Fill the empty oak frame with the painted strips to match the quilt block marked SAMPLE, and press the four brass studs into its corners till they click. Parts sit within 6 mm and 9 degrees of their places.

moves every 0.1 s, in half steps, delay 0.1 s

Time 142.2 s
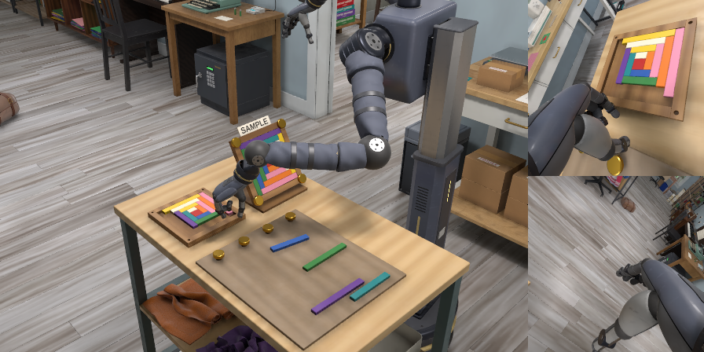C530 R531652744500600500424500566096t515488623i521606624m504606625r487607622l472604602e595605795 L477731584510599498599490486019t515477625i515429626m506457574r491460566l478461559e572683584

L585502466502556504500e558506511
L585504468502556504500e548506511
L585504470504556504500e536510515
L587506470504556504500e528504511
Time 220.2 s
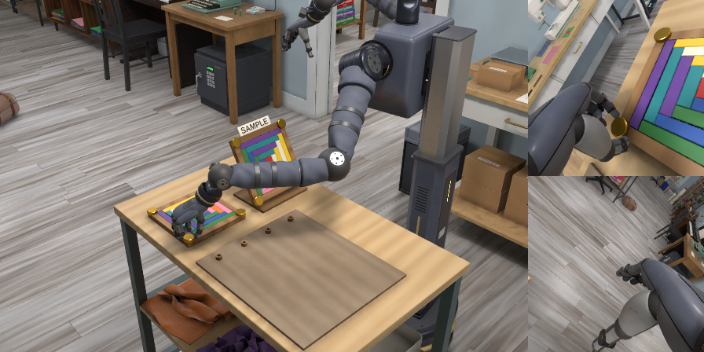C530 R531664744500600500424500566096t515488623i521606624m504606625r487607622l472604602e595618795 L444741574500600500600500507020t515478624i515429626m507456568r490459560l478460554e546694588

L502474498m499500505r500502503
L490472498r500501503l500500502
L474480497r500499503
L464492497m500500501r500500502
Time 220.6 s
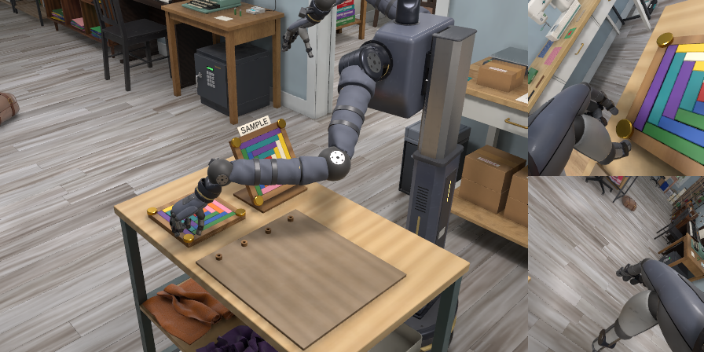C530 R531664744500600500424500565096t515488623i521606624m504606625r487607622l472604602e595618795 L443737574500600500600500508028t515483624i515423626m506457573r490461563l478460557e546692587

R498500500 L466506497r500500502l500500501
L478514496
L492516500l501501502
L500522502
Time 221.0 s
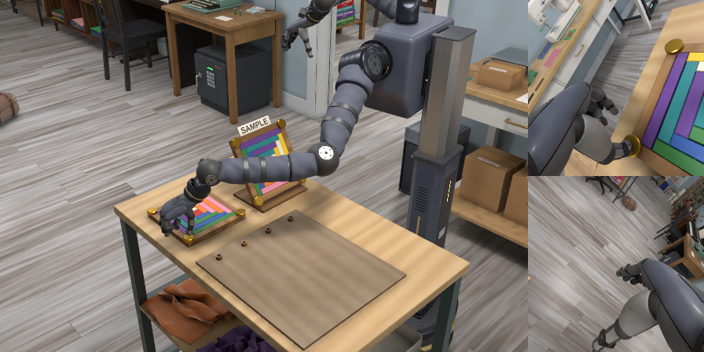C530 R530664744500600500424500566096t515488623i521606624m504606625r487607622l472604602e595618795 L436738573500600500600500507028t515483624i515423626m506457574r490460566l478460558e538690589

L502526500
L502538498
L502548500t502500501
R492502496 L502550498
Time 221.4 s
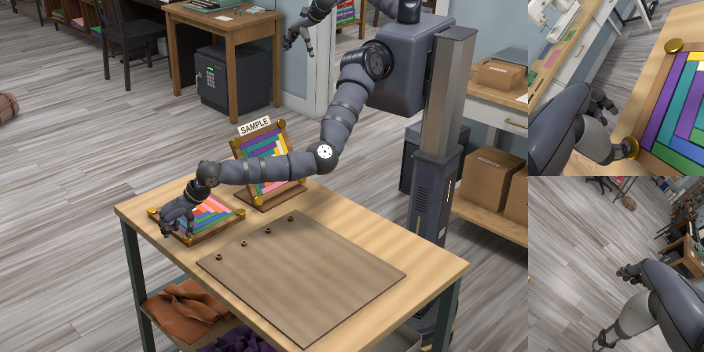C530 R532664745499600500424500565096t515488623i521606624m504606625r487607622l472604602e595618795 L436739574499600500600501507029t513484624i515423626m506457574r490460566l479461560e537690590

hold
Lt506498502
hold
Lt507499502i500497500
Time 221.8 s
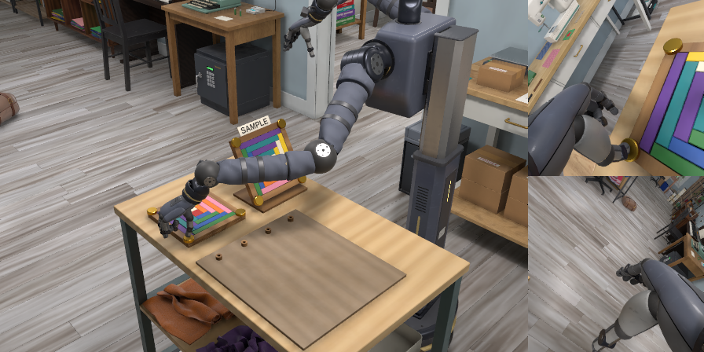C530 R532664745499600500424500565096t515488623i521606624m504606625r487607622l472604602e595618795 L435739574500600500600500507031t511486624i515423626m506457574r490460566l479461560e536689590

L506536496t508509501i500489500
L506518496t509520500i500481500
L506502496t510533496i500477498
L508488498t508536493i500483498
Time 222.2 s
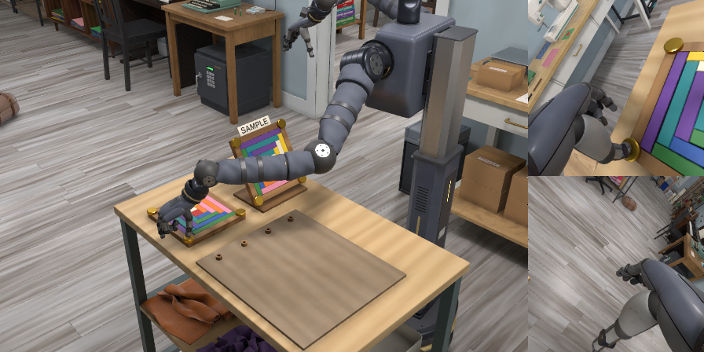C530 R531664744500600500424500565096t515488623i521606624m504606625r487607622l472604602e595618795 L435739574501600500600499507039t514488625i515411626m506457574r490460566l479461560e536689590

R502498500 L516462496500502504500
L530444491500506502500t496501500
L558452479500512502500t494492503
L587466464500518500500
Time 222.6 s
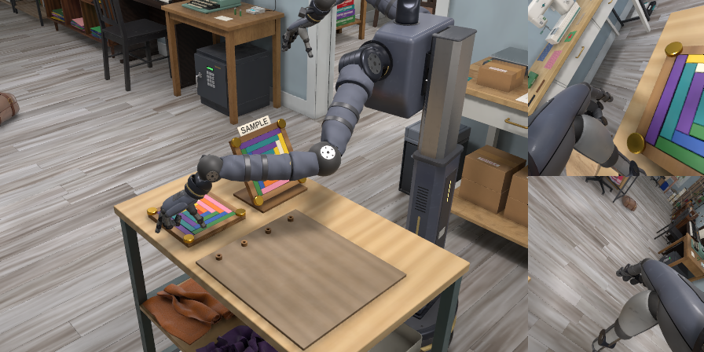C530 R531664744500600500424500566096t515488623i521606624m504606625r487607622l472604602e595618795 L439732572500600500600500505081t521521620i515394624m506457574r490460566l479461560e540689587

L605472456500520500500t497495502e587506474
L611468456500522500500
L609462458500522500500
L603460462500520498500
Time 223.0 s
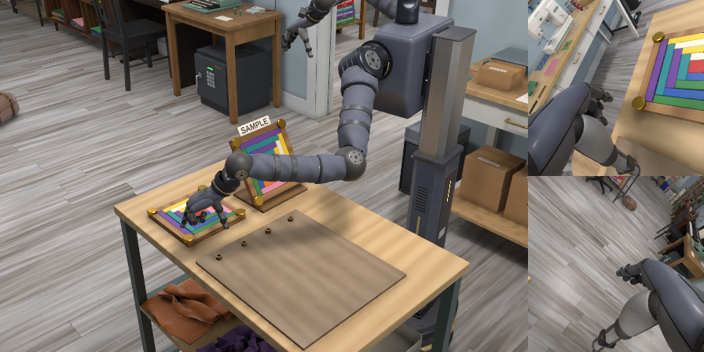C530 R530664744500600500424500565096t515488623i521606624m504606625r487607622l472604602e595618795 L460725564499600500600501491072t515513623i515394624m506457574r490460566l479461560e558690582

L585464468500516498500
L565472475502512498500
L540482485502508498500
L516494496
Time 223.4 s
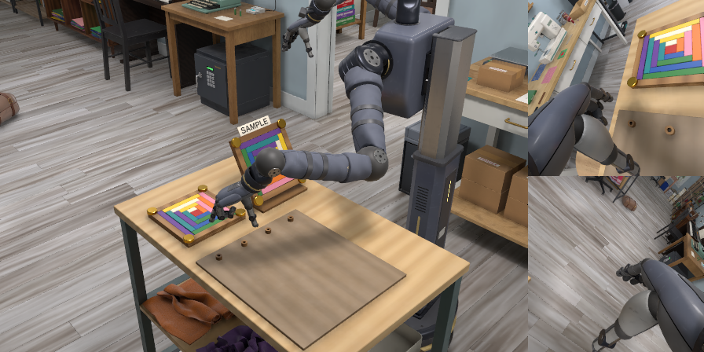C530 R531664744500600500424500566096t515488623i521606624m504606625r487607622l472604602e595618795 L479717556499600500598500479072t515512623i515394624m506457574r490460566l479461560e571689580

L502500500
hold
L500500500
hold
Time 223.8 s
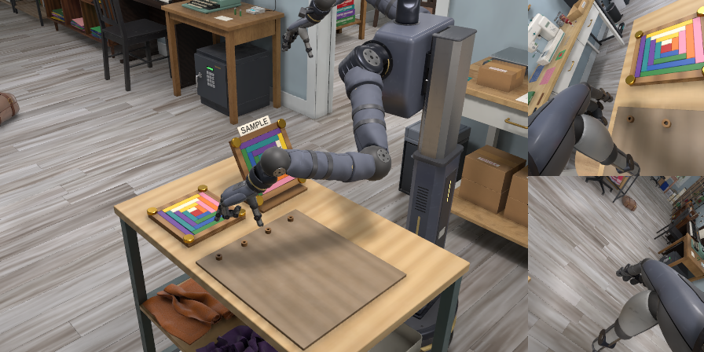C530 R530664744500600500424500566096t515488623i521606624m504606625r487607622l472604602e595618795 L481716556500600500597500478072t515512623i515394624m506457574r490460566l479461560e572689580

hold
hold
hold
hold
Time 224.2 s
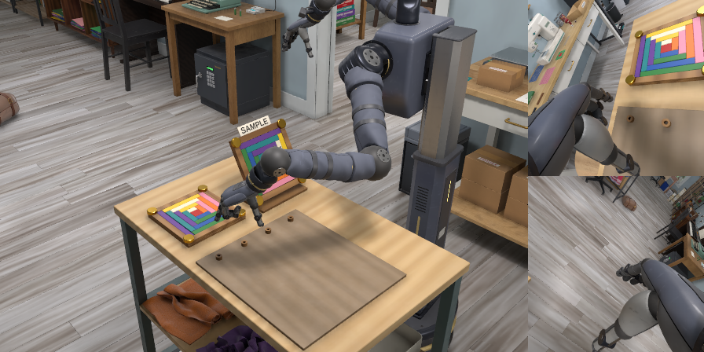C530 R530664744500600500424500565096t515488623i521606624m504606625r487607622l472604602e595618795 L481716556500600500597500478072t515512623i515394624m506457574r490460566l479461560e572689580

hold
hold
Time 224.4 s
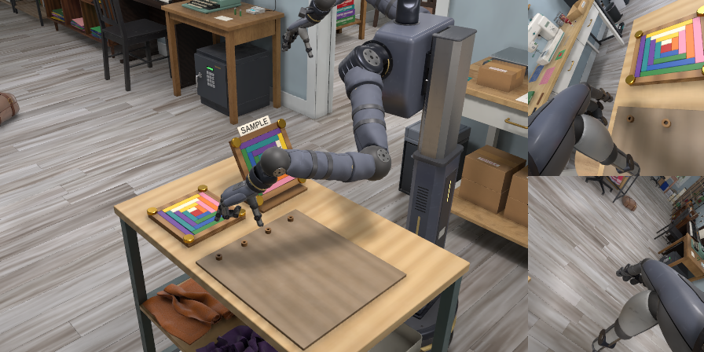C530 R530664744500600500424500565096t515488623i521606624m504606625r487607622l472604602e595618795 L481716556500600500597500478072t515512623i515394624m506457574r490460566l479461560e572689580

hold
hold
hold
hold
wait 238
done
